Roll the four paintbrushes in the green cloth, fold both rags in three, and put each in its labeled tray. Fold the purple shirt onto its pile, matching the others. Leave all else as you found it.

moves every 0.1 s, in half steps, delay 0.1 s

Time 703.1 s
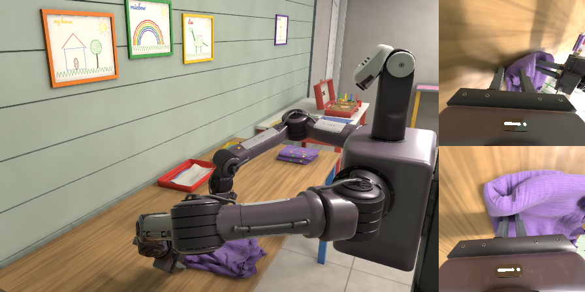C518 R496675518491598485586500448013e568577551 L474672490536571561536429561027e491583393

hold
R504502500
hold
hold
L508498506
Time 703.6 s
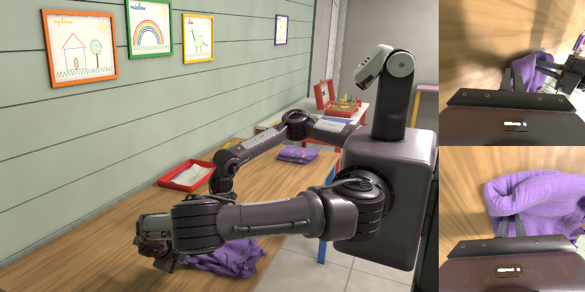C518 R496675518490598485586500448013e568577551 L474672490536571561536429561006e491583393

L513498514
L519500519
L523502523
L523502525
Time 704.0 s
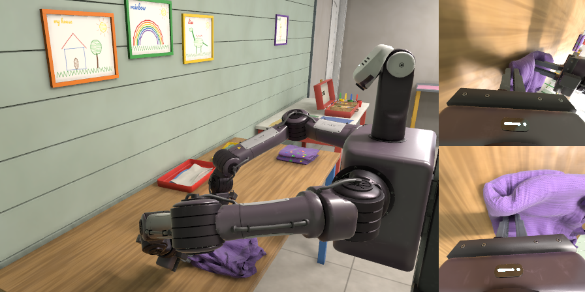C518 R496675518490598485586500448013e568577551 L476672494536571561536429561006e491584394

L523502523
L521500521
L519500521
L517500517
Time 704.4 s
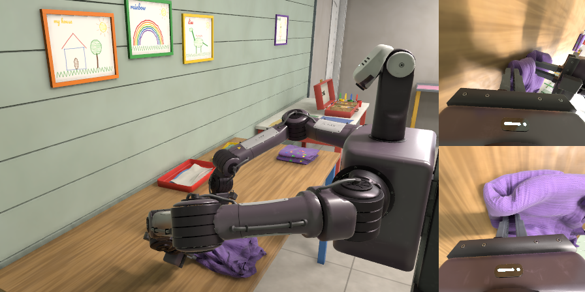C518 R496675518490598485586500448013e568577551 L480672499536571561536429561006e490585396

L512500512
L508500506
hold
hold
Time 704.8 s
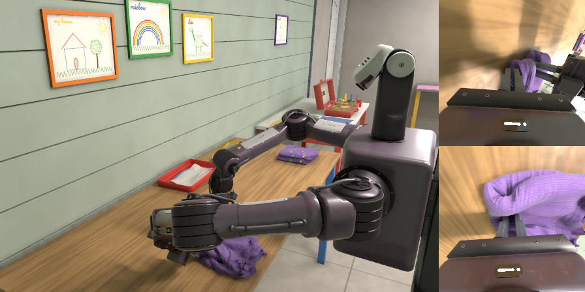C518 R496675518490598485586500448013e568577551 L482673501536571561536429561006e490585398

hold
L502498500500500500510
L502498500500500500508
hold
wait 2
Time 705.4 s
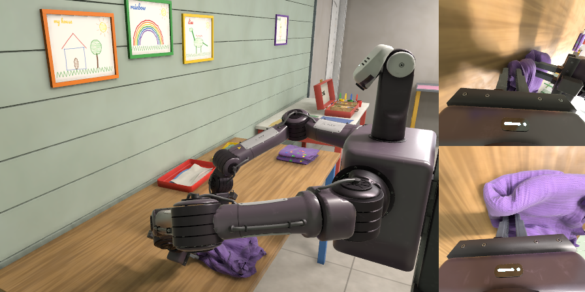C518 R496675518490598485586500448013e568577551 L482672501537571561536429561015e490585398

hold
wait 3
R504498502 L496488490498500502500e500484502
R504492502 L489476478496500504500
R504486502 L485464471494498504500
